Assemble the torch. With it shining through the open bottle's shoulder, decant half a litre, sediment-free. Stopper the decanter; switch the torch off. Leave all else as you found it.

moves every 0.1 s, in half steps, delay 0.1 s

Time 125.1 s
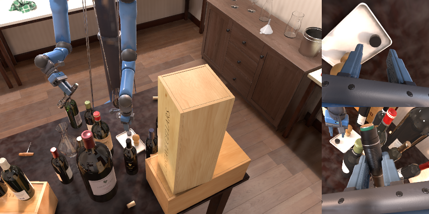C546 R382763523568554451480449417027e346760627 L453842526499600501521500598047e454757601

L500550500499500499500
R499498501 L500540500
L500534500
L500530500
L500524500500500500460
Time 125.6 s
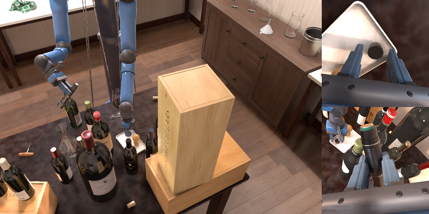C546 R382763523568554451480449417027e346760627 L453853526500600500521500598047e454754596

L500512500500500500460
L500504500500500500460
L500502500
L501502499497500500468
hold
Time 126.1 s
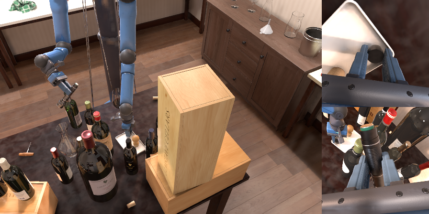C546 R382763524568554451480448417027e346760627 L453855526500600500520500598030e454751592

L500502500500500500500
hold
L499498499
L500480497
L500454500
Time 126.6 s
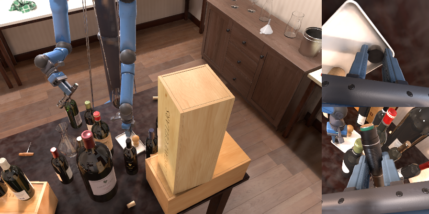C546 R382763523568554451480449417027e346760627 L453855526500600500520500598030e454751592

L499428501499498501500
L496412502497496503500
L490412496492486506500
L478416491485474514500
L468408490483462522500
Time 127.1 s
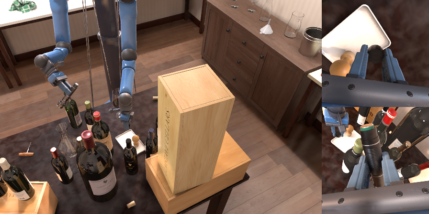C546 R382763524568554451480449417027e346760627 L451834525497600495513506599030e454758605

L464398492483456528500
L460392499485456532500
L458388505486458533500
L457392509492462533500
L457398512496468531500
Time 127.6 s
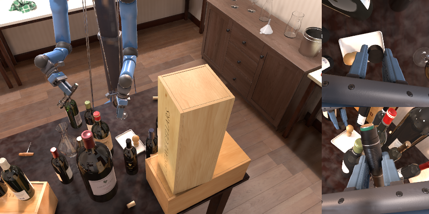C546 R382763523568554451480449417027e346760627 L441805524476594474470518594030e455763618

L461414511499476528500
L464428510500482524500
L465436509500486521500
L462436509501488520500
L452422511504488522500
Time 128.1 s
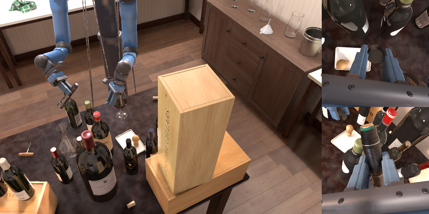C546 R382763523568554451480449417027e346760627 L430784527461586467449510585030e454763621

L440408513504488525500
L431404514506492527500
L428404511507496525500
L428408511508498524500
L428414511508500521500
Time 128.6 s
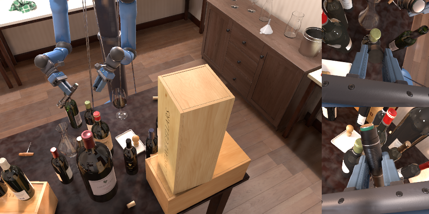C546 R382763523568554451480449417027e346760627 L413758530445577467441492581030e452762614

L441428509507502517500
L452446508505502512500
L458476502506500508500
L459500495506500505500
L464516492504498504500
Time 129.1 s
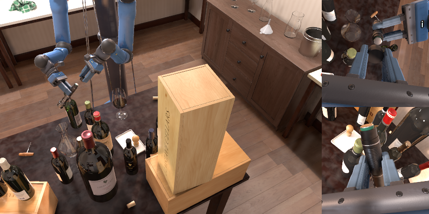C546 R382763523568554451480449417027e346760627 L398745532436571472443480580030e447758605

L474522493
L488514495
L497504497
hold
hold
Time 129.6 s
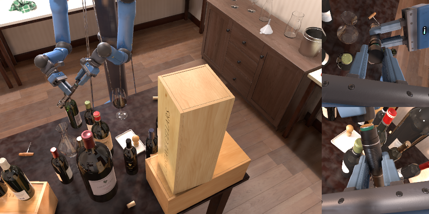C546 R382763523568554451480449417027e346760627 L393748530435571473443478579030e446758605

L500500503499500501500
L499500501496498507500
L499502501492496512500
L499502501487494518500
L500504500484494521500
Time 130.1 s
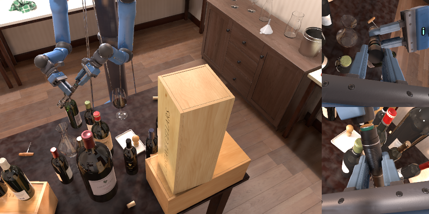C546 R382763523568554451480449417027e346760627 L393749530431565468443478579030e447759609

L501502501483494522500
L500502503484494521500
L499502501488494516500
L499502499492496512500
L496504499496498507500
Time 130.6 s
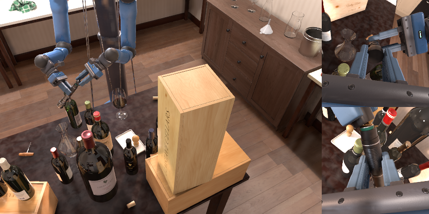C546 R382763523568554451480449417027e346760627 L393749530423546456442478579030e451764623

L494508497
L494506497
L496502499
L496498499
L496496499501502496500
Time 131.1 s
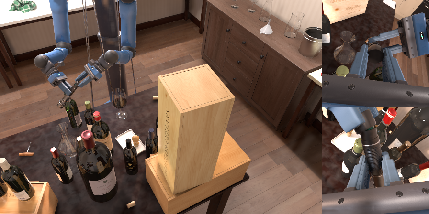C546 R382763523568554451480449417027e346760627 L391751529422545456442478579030e451764624

L496496499507504490500
L497498497513506482500
L496500496516506476500
L496502496520506472500
L496500499518506474500
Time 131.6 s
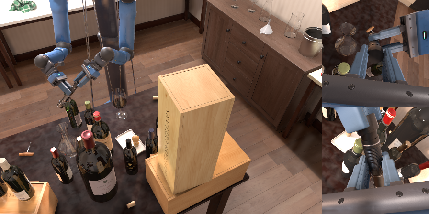C546 R382763523568554450480449417027e346760627 L390751529429561465443478579030e448762615

L497500500512504484500
L499500501505502494500
L499500501
L500502500
L500504500
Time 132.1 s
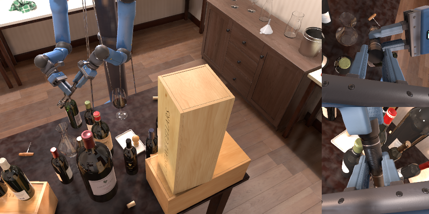C546 R382763523568554451480449417027e346760627 L389751528435570472442478579030e445758606

L497504500
L497504500
hold
hold
L499502501496506496500
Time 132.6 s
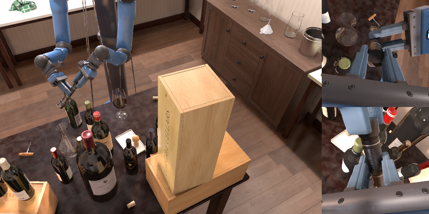C546 R382763523568554451480449417027e346760627 L389751528435570472443478579030e445758606

L499502501468536485500
L499502501439566475500
L497504500426578469500
L499502499423582469500
L499502499423582469500
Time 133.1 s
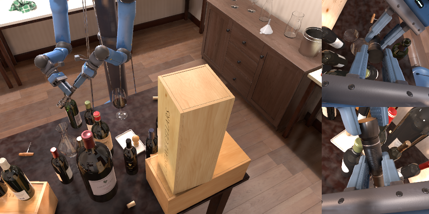C546 R382763523568554450481448417027e346760627 L389752528435571473488526596030e445758606

L499502499422582467500
L497502500422582467500
L497502500423582469500
L497500500422582470500
L499500499422582470500
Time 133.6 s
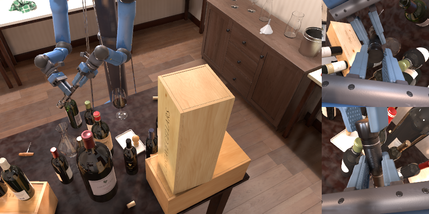C546 R381763523568554450480448417027e346760627 L389752528435571473567570525030e445758606

L499500499422584470500
L497500500423584469500
L497500500423582469500
L497500500423582469500
L497502500423584469500
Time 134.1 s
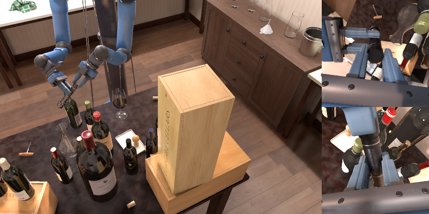C546 R381763523568554450480449417027e346760627 L390752528435571472568536436030e445758606

L497502500423584469500
L497500500423584469500
L497500500423584469500
L496500502423584469500
L496502502423584469500
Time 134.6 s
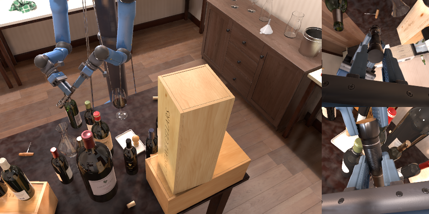C546 R381763523568554450480449417027e346760627 L390752528435571472498462408030e445758606

L496502502423584469500
L497502503423584469500
L497500503425584467500
L497500500425584467500
L497502500425584467500
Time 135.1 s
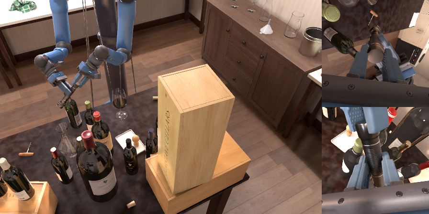C546 R382763523568554451480449417027e346760627 L389752528435571472431430483030e445758606

L499502501429578471511
L499502501457548483500
L499502501484518494500
L499500501
L499498501504494501500
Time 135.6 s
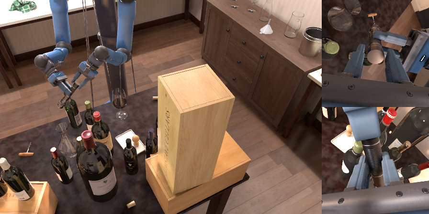C546 R382763523568554451480449417027e346760627 L389752528435571472426448543041e445758606

L500498500529466513500
L500498500557438524500
L501500501570426530500
L501500501572424530500
L500500500571422529500
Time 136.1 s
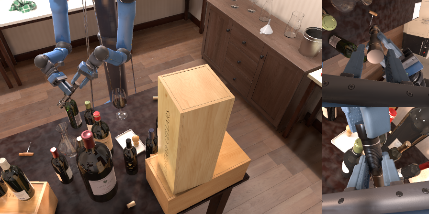C546 R382763523568554451480449417027e346760627 L389752528435571472432429481041e445758606

L500498500571422529500
L499498501570424530500
L499498501570424530500
L500500503572422530500
L501500501571422529500
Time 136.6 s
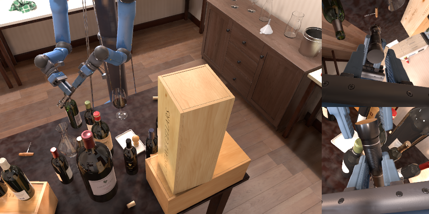C546 R382763523568554451480449417027e346760627 L389752528435571472494459409041e445758606

L500500500570424530500
L500498500570424530500
L501498501572422530500
L500498500572422530500
L500500500570424530500
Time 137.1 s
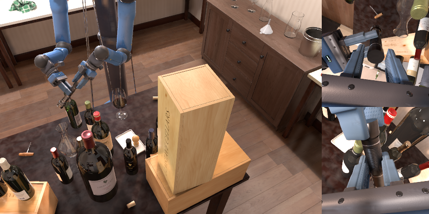C546 R382763523568554451480449417027e346760627 L389752528435571472563529428041e445758606

L500500500570424530500
L501500501571424529500
L501498501571424529500
L499498501571422532500
L499500501571422532500
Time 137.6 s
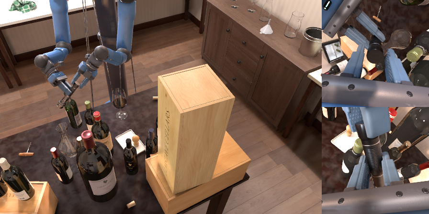C546 R382763523568554451480449417027e346760627 L389752528435571472565571528041e445758606

L499500501571424529500
L500498500571424529500
L501498501570422530500
L501500501570422530500
L500500500571422532500
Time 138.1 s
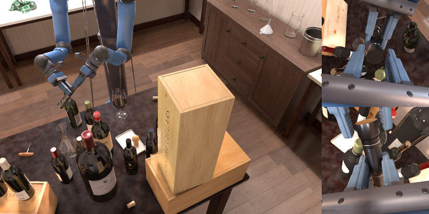C546 R382763523568554451480449417027e346760627 L389752528435571472499536593041e445758606

L500500500572424530500
L501500501571424529500
L499498501565428526460
L499498501541456518500
L500498500513484506500
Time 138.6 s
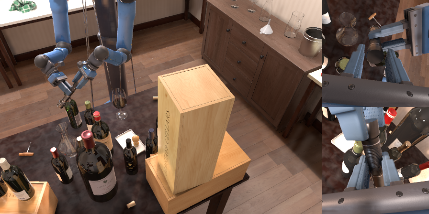C546 R382763523568554451480449417027e346760627 L389752528435571472441476577041e445758606

hold
hold
hold
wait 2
L500500503468536488500
L500500503436570472500
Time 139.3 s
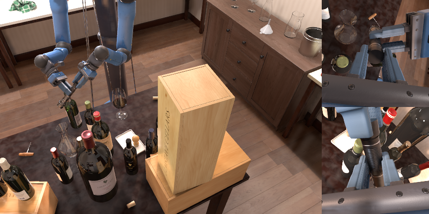C546 R382763523568554451480449417027e346760627 L389752528435571472442477578030e445758606

L500500500425582467500
L500500500423584469500
L500500500423582469500
L500498500423582469500
L499498501423582469500
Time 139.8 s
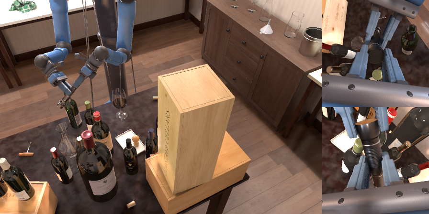C546 R382763523568554451481448417027e346760627 L389752528435571472517549585030e445758606

L499498501423582469500
L499498501423582469500
L500500500423584469500
L500500500423584469500
R501500501501500499500 L500498500425582470500
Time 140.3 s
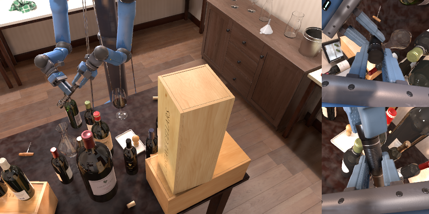C546 R382763523568554450480448417027e346760627 L389752528435571472575566497030e444758606

L499498501425582470500
L499498501423584469500
L499498501423584469500
L499498501425584470500
L499498501425584470500
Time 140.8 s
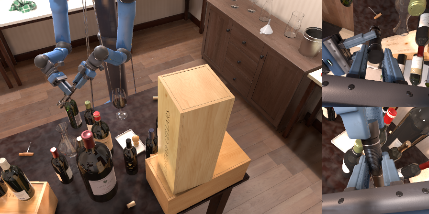C546 R382763524568554451480449416027e346760627 L389752528436571472547509412030e444758606

L500498500425584470500
L501498501423584469500
L500498503423584469500
L499498501423582469500
L499498501423582469500
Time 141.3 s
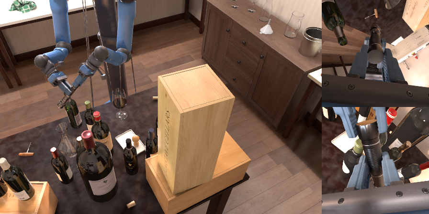C546 R382763524568554451480449416027e346760627 L389752528435571472467441427030e445758606

L499498501425584467500
L500498500425584467500
L500500500425582470500
L501500501431576473511
L501498501457548483500
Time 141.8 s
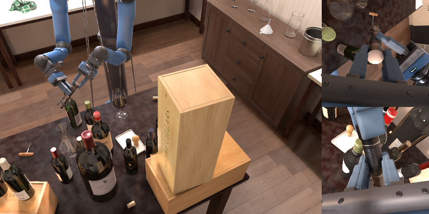C546 R382763523568554451480449416027e346760627 L389753528435571472424439523030e444758606

L501498501484516494500
hold
hold
hold
L499498501506496503500
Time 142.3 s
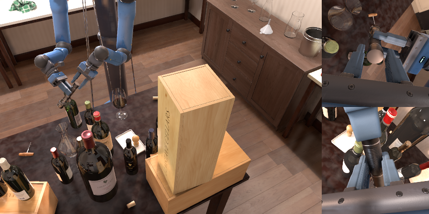C546 R382763524568554451480449416027e346760627 L389752528435571472425448541041e445758606

L499498501529470513500
L500500500552442523500
L501500501564430528500
L501498501567428528500
L500498500567428528500
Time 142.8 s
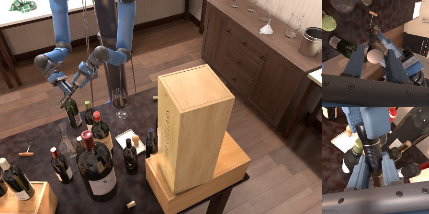C546 R382763523568554451480449416027e346760627 L389752528435571472431430483041e445758606

L499500501567428528500
R500498500 L499500501567428528500
L500500500567428528500
L500498500567428528500
L501498501567428528500
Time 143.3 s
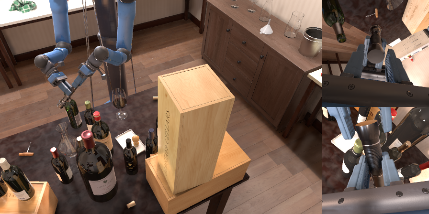C546 R382763523568554451480449416027e346760627 L389752528435571472488454412041e445758606

L501500501567426528500
L500500500562432526460
L499498501538458518500
hold
hold
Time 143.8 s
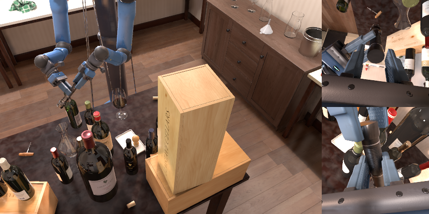C546 R382763523568554451480449416027e346760627 L389752528435570472543504410034e445758606

hold
hold
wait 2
L500500500485518492500
L500500500469534486500
L501500501465538485500
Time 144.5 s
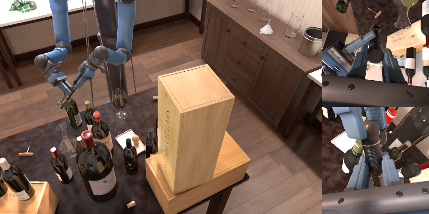C546 R382763523568554451480449416027e346760627 L389752528435571472538498407030e445758606

L501500501464538484500
L500500500462540485500
L499500501462540485500
L500500500464538484500
R499498501500500500500 L500500500464538484500
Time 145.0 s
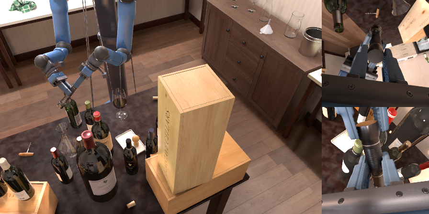C546 R382763523568554451480449417027e346760627 L389752528435571473498463407030e445758606

L500500500462540485500
L500500500462540485500
L500500500462538485500
L500498500464538486500
L500498503512490505500
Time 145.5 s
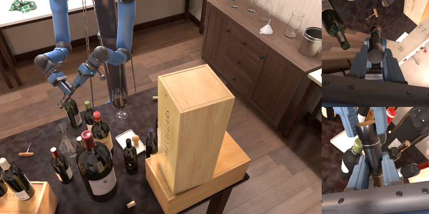C546 R382763523568554450480448417027e346760627 L389753528435571472461437433030e445758606

hold
hold
L500500500500500500500
R500498500497500500500
R500498500
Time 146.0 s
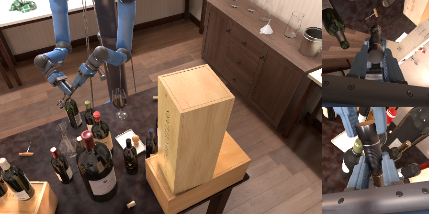C546 R382763523568554451480449416027e346760627 L389752528435571472465440428030e445758606

hold
hold
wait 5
L499498501501500499521
hold
hold
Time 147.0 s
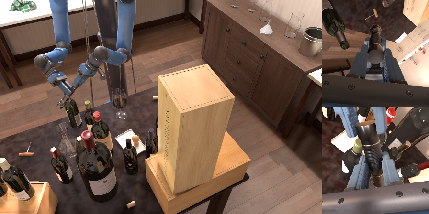C546 R382763523568554450480448417027e346760627 L389752528435571472465440428030e445758606

L501500501
hold
R501498501497498503500 L510490504
R500498503493494507500 L523476510
R500498503488490511500 L529468513496506499500
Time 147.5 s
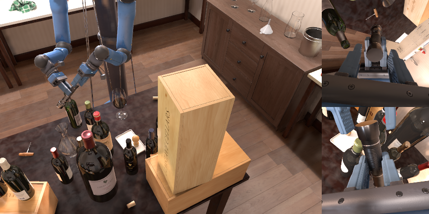C546 R382763523568554450482446417027e346760627 L390751529435571472465440428051e445758606

R502498504484484515500 L528468514490514496500
R500498508480480520500 L519478509483522495500
R498498511476476524500 L507490504477530493500
R498502514474474525500 L499498501471538490500
R498506517476474524500 L494500500468546490500
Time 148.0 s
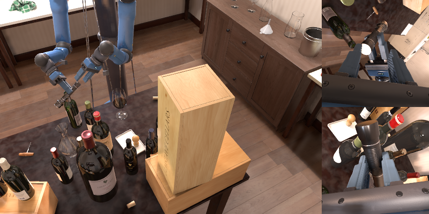C546 R382763526567558452511429430027e346760627 L395745531433570475446431451051e447757604

R497506519480478520500 L491502498465550491500
R497502519484484515500 L486502495464554489500
R498502517487486515500 L480506493467552492500
R499504516488486513500 L475508491471550493500
R498502517485484514500 L475508491477544496500
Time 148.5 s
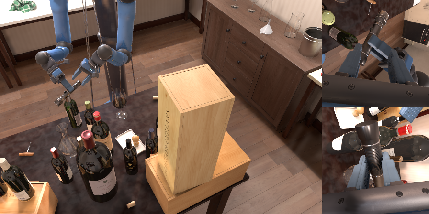C546 R381764530565561454533423445027e346761630 L391747529430570486429429500051e446755600

R498502520481480518500 L477506493481536497500
R498500520476476521500 L481506494486530498500
R500494521473472524500 L486504495487524499500
R502488515473470524500 L481510497492518500500
R503484508473472521500 L473520497494512500500
